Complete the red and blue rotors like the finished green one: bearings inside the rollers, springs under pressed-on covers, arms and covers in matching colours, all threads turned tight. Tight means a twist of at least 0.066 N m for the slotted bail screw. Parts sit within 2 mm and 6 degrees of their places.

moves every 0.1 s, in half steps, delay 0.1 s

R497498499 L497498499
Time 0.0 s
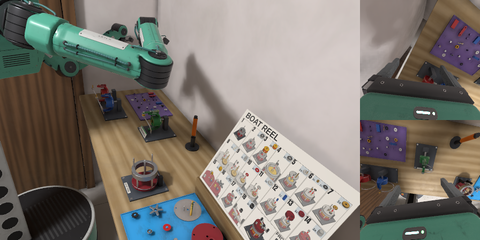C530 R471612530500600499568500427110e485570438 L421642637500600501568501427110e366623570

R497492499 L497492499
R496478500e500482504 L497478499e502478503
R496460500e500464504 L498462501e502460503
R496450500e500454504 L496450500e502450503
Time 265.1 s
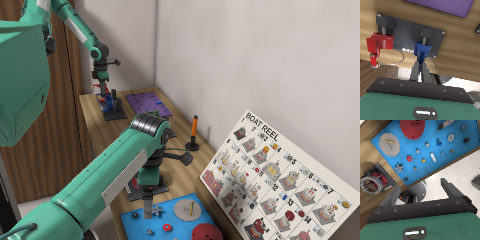C530 R490639376499600500506500400110e442596296 L411655566500600500536500407008e346534583

L496498500500614500500
L496498500500612500500e504500500
L496498500501614502500
L496498500501614502500
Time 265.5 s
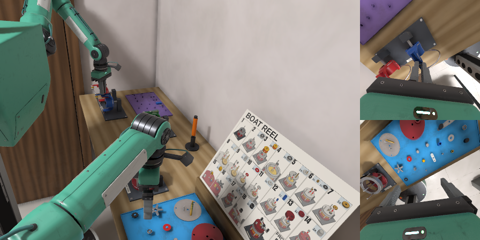C530 R490639376499600500506500400110e442596296 L411655566500600500457500410008e347533583

L496498500501614502500
L497498502501612502500
L497498502500614500500
L497498502500614500500e504498500
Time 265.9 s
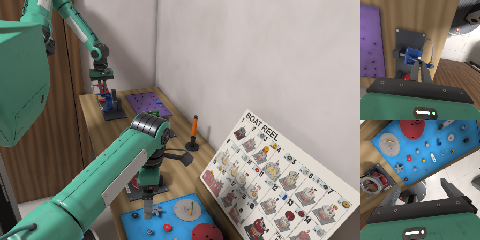C530 R490639376499600500506500400110e442596296 L410655566500600500405499469008e349532582

L497498502502614499500
L498498501502612499500
L498498501500614500500
L498498501500614500500
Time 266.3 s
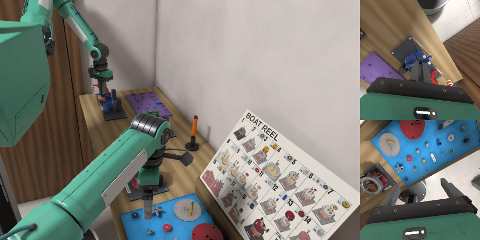C530 R490639376499600500506500400110e442596296 L410655566500600500413500549008e350530582

L498498501500614500500
L498498501502612499500
L498498501502606499500e503500501
L500498500500568500500
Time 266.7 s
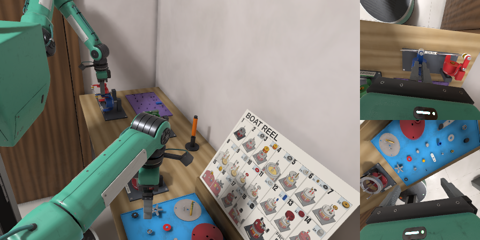C530 R490639376499600500506500400110e442596296 L410655566499600500476500597008e352529582

L500498500500526500500
hold
hold
L500498500500454500510
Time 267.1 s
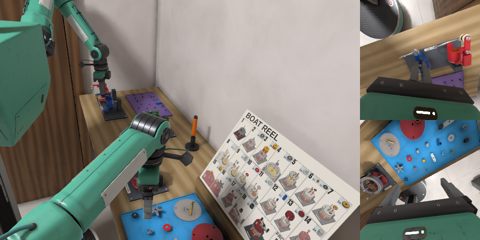C530 R490638376499600500506500400110e442596296 L410655566499600500506500600008e352529582

L500498500500410500506
L500498500501388497500
L496498498502384499500
L496498498500386500500
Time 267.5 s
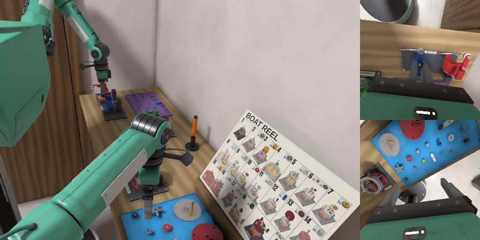C530 R490639376499600500506500400110e442596296 L410655566500600500457500590014e351529582

L498498497500388500500e490514503
L499500498500388500500
L497500499500386500500
L498498501502386499500
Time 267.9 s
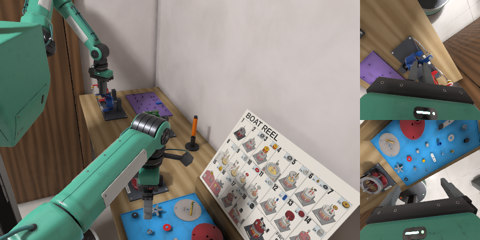C530 R490639376499600500506500400110e442596296 L410655566499600500405500530014e350531582

L499498498502386499500
L498498497500386500500
L497498499500386500500e491512505
L497498499500386500500
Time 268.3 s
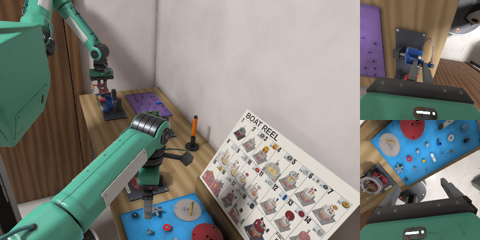C530 R490639376499600500506500400110e442596296 L410655566500600500413500451014e349532582

L497498499500388500500
L497498499500388500500
L499498498500386500500
L499498498502388499500e490512503
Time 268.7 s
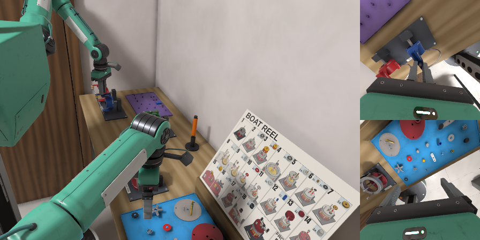C530 R490639376499600500506500400110e442596296 L410655566499600500477500403014e347533583

L499498498502386499500
L497498499500386500500
L497498499500386500500
L499500498500386500500
